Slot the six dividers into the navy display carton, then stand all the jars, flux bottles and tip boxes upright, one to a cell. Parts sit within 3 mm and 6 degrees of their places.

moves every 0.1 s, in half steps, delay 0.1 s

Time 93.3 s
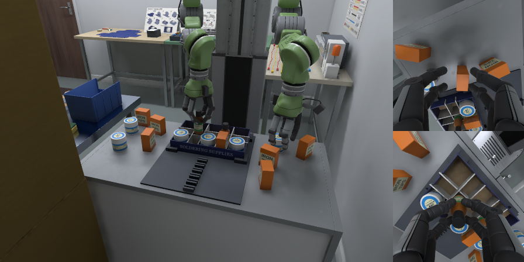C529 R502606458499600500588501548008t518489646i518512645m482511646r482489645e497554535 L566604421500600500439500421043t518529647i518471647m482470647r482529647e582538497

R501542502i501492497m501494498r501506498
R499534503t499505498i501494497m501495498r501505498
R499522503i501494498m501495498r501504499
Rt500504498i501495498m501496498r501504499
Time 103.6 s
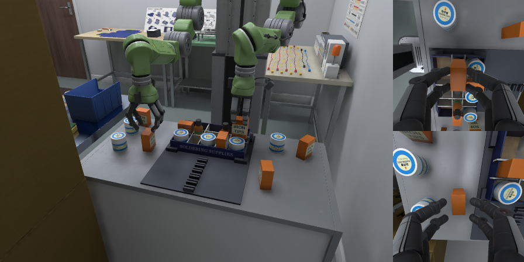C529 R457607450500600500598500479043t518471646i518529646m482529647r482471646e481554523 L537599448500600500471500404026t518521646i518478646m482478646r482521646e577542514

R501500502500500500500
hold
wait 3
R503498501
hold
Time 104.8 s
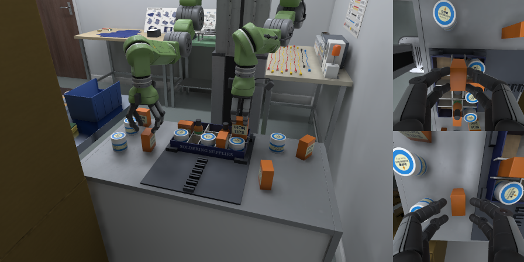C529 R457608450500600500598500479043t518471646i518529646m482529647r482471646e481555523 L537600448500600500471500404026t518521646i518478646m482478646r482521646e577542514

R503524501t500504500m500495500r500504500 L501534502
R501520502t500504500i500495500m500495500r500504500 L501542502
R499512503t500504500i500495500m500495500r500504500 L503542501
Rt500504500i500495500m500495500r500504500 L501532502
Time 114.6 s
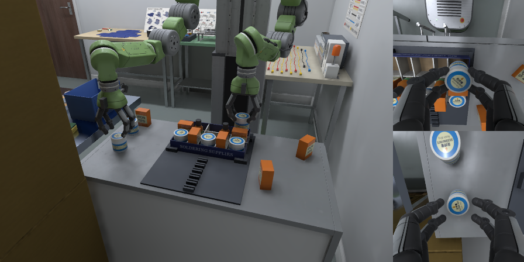C529 R431611449500600500596500471052t518466646i518533646m482534647r482466646e469551517 L541604460500600500596500472033t519525646i518475646m482475646r482525646e582555524

R501524502t500505500i500495500m500495500r500505500 L502522504498500501500
R500528500m500495500 L502536504
R501524502t500504500i500495500m500495500r500505500 L501544502
R501514502t500504500i500495500m500495500r500505500 L503542501
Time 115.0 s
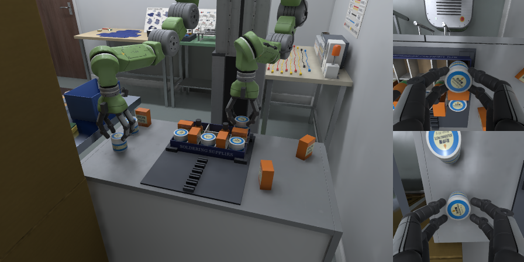C529 R431616449501600501596500471044t518470646i518530646m482530647r482470647e468552516 L541609460500600499596500471033t519525646i518475646m482475646r482525646e582558525

Rt500504500i500495500m500495500r500505500 L503530501
Rt500504500i500501500m500495500r500505500 L501518502
Rt500502500i500496499m500496499r500504499 L501508502
Rt500507498i500488497m500489497r500511497
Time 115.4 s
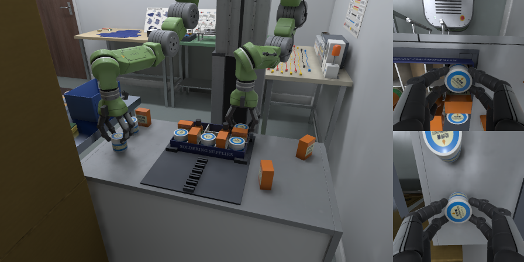C529 R431618449500600501596500471038t518473647i518527647m482526647r482474647e468552516 L541616460500600499596500472033t519525646i518475646m482475646r482525646e583560525

Rt500508498i500485496m500486496r500513496
Rm500487496
Rt500508498i500488497
hold
R501496502 Lt500491497i501513496m501513496r501487496
R501484502 Lt500497499i500505499m500505499r500496499
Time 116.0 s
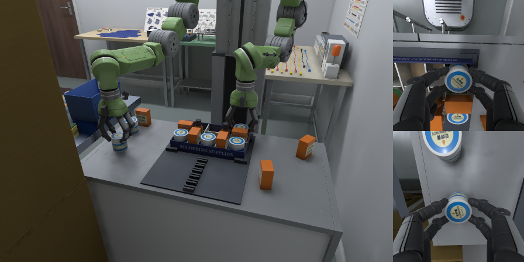C529 R431618449500600501596500471035t519474646i518525646m482524646r482475646e468552516 L541616460500600499596500472033t519525646i518475646m482475646r482525646e583560525

R503470501 L503500501t500501500i500499500m500499500r500501500
R511460504 Lt500501500i500499500m500499500r500501500
R524458509 Lt500501500i500498500m500498500r500501500
R543456518t500509497i500486496m500487496r500514496 Lt500502500i500498500m500498500r500502500
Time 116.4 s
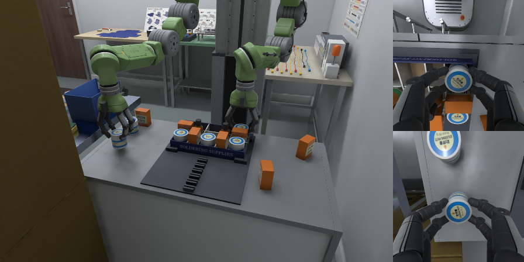C529 R432613449500600500596500471035t519474646i518525646m482524646r482475646e469552517 L541616460500600499596500471037t519526646i518474646m482474646r482527646e583560525

R562456525t500511496i500484495m500485495r500516495 L502498504t500506500i500494500m500494500r500506500
R585456534t500512496i500483494m500483494r500518494 L502490504t500506500i500494500m500494500
R601456540 L501478502i500496500
R613460546i500483495 L503470501m500498500
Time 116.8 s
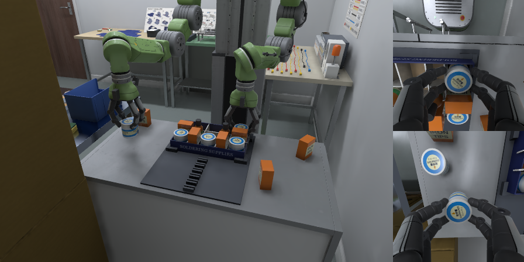C529 R443605453500600500596500471035t519475646i518525646m482524646r482475646e476554523 L541615460500600499596500471047t519532646i518469646m482469647r482531646e583560525

R617462546 L503468501
R618466548502500499500 L510468498500504500500
R618470548 L523470492500508500500t500498500i500502500m500503500r500498500
R615480547 L543476483500512500500i500503500r500497500
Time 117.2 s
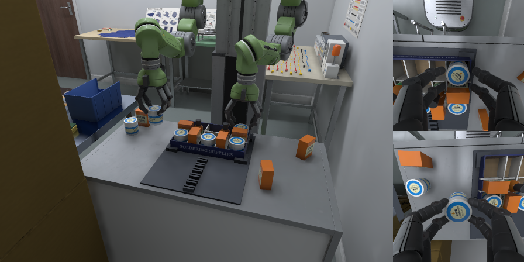C529 R466597463499600499596500471034t519475646i518525646m482524646r482475646e486556534 L541609460500600499596500471050t519533646i518467646m482467647r482533646e583558525

R609486543 L564484476500518500500t500494500i500509499m500509499r500491499
R591494536 L586490466502524499500t500500501i500500501m500501500r500500501
R569502528 L601494457501530497500t500495500i500507499m500507499r500493499e511480491
R543510518 L610500453499534498500t499500500i500498500m500498500r500502500
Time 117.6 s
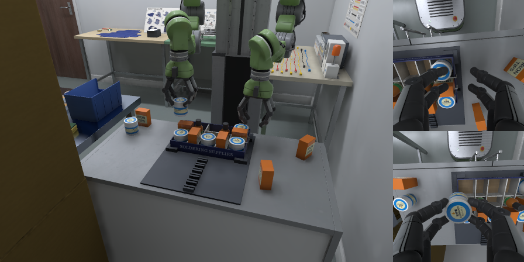C529 R488594471499600500596501471034t519475646i518525646m482524646r482475646e493557544 L553605455499600499591501459041t519529646i518472646m482473646r482527646e585556525

R525518511 L614502451499534498500i500498500r500502500
R511532506 L615504453499534498500t500502500m500496501
R503538503 L609502456501532497500
R501534502 L591504464499528498500
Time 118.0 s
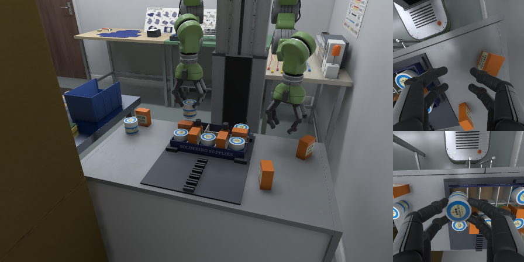C529 R494597474500600500596500471034t519475646i518525646m482523646r482476646e494559547 L576606445499600500579501439042t518529646i518471646m482471646r482529646e587553521

R501524502 L568504472498520496500
R499514503 L543504483498514496500
R499508503i501483495m501485496r501517495 L523502492
L510502498
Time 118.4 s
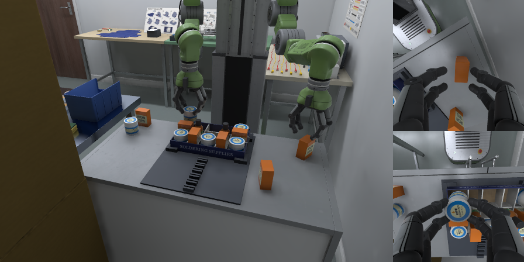C529 R494603474500600501596500471034t519475646i518525646m482523646r482476646e494563547 L591607438499600500569501427043t519530646i518471646m482470647r482529646e590551515

L503504501
hold
L499502503500502500500
Rt499511497i501483495m501485495r501517495
